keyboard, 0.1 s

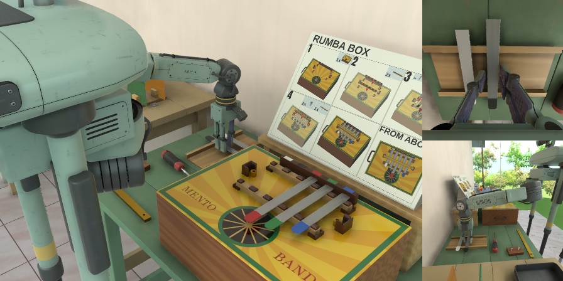R 44 703 1205, 0 100 -1, -75 0 -66, 29. Base. Camera 737, 0 50 87, 100 0 0

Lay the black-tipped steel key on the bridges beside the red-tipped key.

> x28
